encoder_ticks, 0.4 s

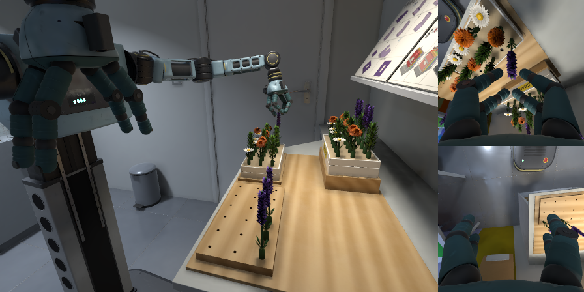R joints 138 55 -124 107 -64 90 135, 438 -250 347, 0 0 -100, 0 100 0, 112, tips 19 -66 131, 19 66 131, -19 66 131, -19 -66 131. L joints 73 71 -64 53 94 -86 -149, 512 574 225, 23 -19 -95, 64 77 0, 25, tips 18 21 131, 19 -20 130, -19 -10 127, -19 9 127. Torso joints 728. Base. Camera 685 -422 413, -41 85 -32, 91 42 -6
3615,2670,638,3270,1325,3067,3579,112,19,-66,131,19,66,131,-19,66,131,-19,-66,131,2880,2858,1324,2656,3121,1073,354,25,18,21,131,19,-20,130,-19,-10,127,-19,9,127,728,0,0,2048

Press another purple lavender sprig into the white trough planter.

3615,2670,638,3269,1325,3067,3579,112,19,-66,131,19,66,131,-19,66,131,-19,-66,131,2927,2873,1346,2787,3100,1012,483,26,18,22,131,19,-21,130,-19,-20,131,-19,21,131,728,0,0,2048
